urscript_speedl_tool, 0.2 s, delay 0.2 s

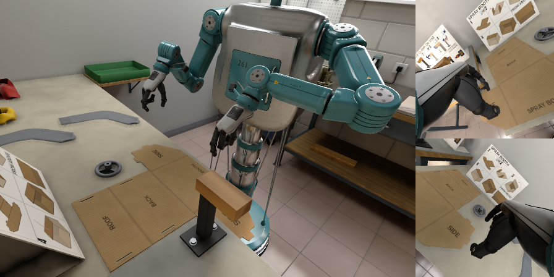R -173 400 864, 6 100 -3, -63 2 -78, 43, tips 16 6 122, 16 84 118, 6 44 75. L 83 392 600, -2 100 6, 64 -3 77, 46, tips 16 -4 123, 16 -87 122, 6 -44 75. Base. Camera 588, 5 52 85, 100 -9 0

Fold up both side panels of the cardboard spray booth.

speedl(in_tool([-0.053, 0.007, 0.076, 0.08, 0.28, 0.10]), a=5) # right
rq_move(179) # right
set_thumb([0.002, 0.007, -0.001]) # right
set_index([0.000, -0.007, -0.001]) # right
set_middle([0.000, 0.000, 0.000]) # right
speedl(in_tool([-0.199, -0.036, 0.068, -0.13, 0.25, 0.15]), a=5) # left
rq_move(171) # left
set_thumb([0.000, 0.000, 0.000]) # left
set_index([0.000, -0.008, 0.003]) # left
set_middle([0.000, 0.000, 0.000]) # left
set_base([0.000, 0.000, 0.00])
